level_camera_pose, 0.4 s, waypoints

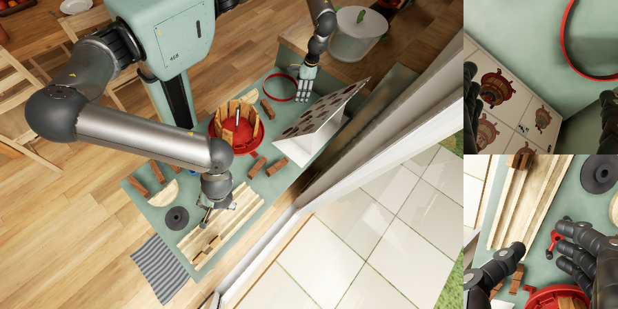R -36 694 170, -4 100 3, -95 -5 30, 32, tips 0 -26 145, 23 24 147, 0 24 147, -23 24 147. L 351 777 764, 1 100 0, 6 0 100, 126, tips 0 76 145, 23 -74 147, 0 -74 147, -23 -74 147. Base. Camera 912, 2 89 45, 100 -2 0
R491674292496600503405495530032t500500500i500500500m500500500r500500500 L588694441501600500506500600126t500500500i500500500m500500500r500500500 B500500500

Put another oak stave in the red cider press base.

R488689265496600504431494572032t500499500
